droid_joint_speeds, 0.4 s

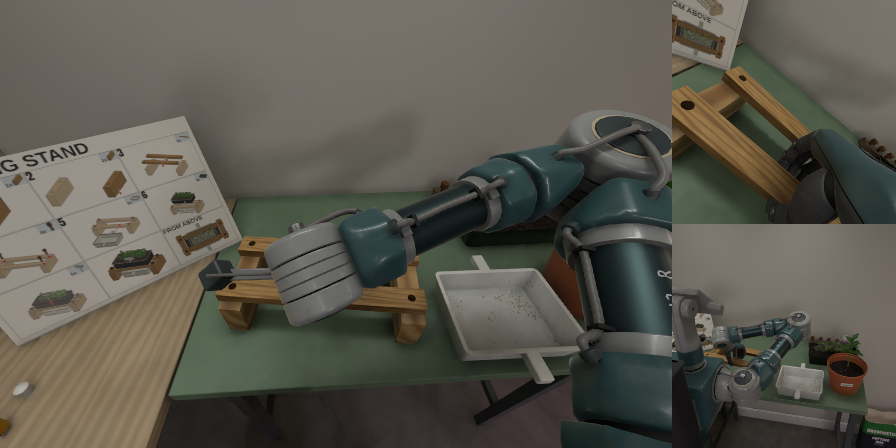R joints 104 26 -94 137 67 -98 112, 379 15 92, -1 -2 -100, 100 -4 -1, 33, tips 16 23 124, 21 72 125, 5 71 124, -12 69 122, -27 69 109. Torso joints 549. Base. Head -3 43. Camera 136 -6 476, 73 -4 -68, -5 -100 0

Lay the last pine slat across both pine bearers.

[0.01, 0.01, 0.02, 0.00, 0.03, -0.01, 0.00, 0.81, 0.000, 0.000, 0.000, 0.000, 0.000, 0.000, 0.000, 0.000, 0.000, 0.000, 0.000, 0.000, 0.000, 0.000, 0.000, 0.000, 0.000, 0.000, 0.000, 0.00, 0.00]
